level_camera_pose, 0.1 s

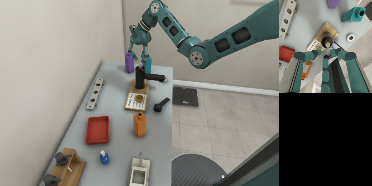R 12 478 710, 0 100 -1, 100 0 2, 26, tips 0 -22 152, 19 11 152, -19 11 153. Base. Camera 713, 1 72 69, 100 -1 0
R503619428500600499600500502026t500500500i500500500m500500500 B500500500

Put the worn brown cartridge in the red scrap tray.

R503623431500600500599500489027t500500501i501500500m499500500
